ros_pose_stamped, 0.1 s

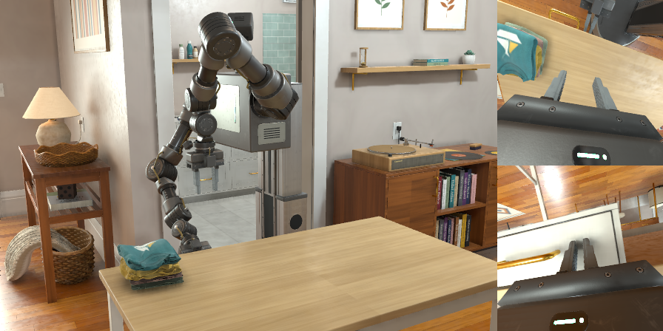R 323 169 718, 7 91 -42, -100 8 0, 13. L 344 245 1033, -1 1 -100, -100 1 1, 50. Base. Camera 1078 1688 1445, -51 -83 -21, -85 53 -1
right_pose: {position: {x: 0.3230, y: 0.1690, z: 0.7183}, orientation: {x: -0.571, y: 0.619, z: 0.366, w: 0.396}}
right_gripper: {position: 0.0126}
left_pose: {position: {x: 0.3445, y: 0.2453, z: 1.0327}, orientation: {x: 0.702, y: -0.712, z: -0.009, w: 0.001}}
left_gripper: {position: 0.0504}
base: {forward: 0.0000, left: 0.0000, turn_left: 0.000}

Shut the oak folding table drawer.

right_pose: {position: {x: 0.3229, y: 0.1678, z: 0.7181}, orientation: {x: -0.572, y: 0.618, z: 0.366, w: 0.396}}
right_gripper: {position: 0.0125}
left_pose: {position: {x: 0.3444, y: 0.2458, z: 1.0326}, orientation: {x: 0.702, y: -0.712, z: -0.009, w: 0.001}}
base: {forward: -0.0001, left: 0.0000, turn_left: -0.001}
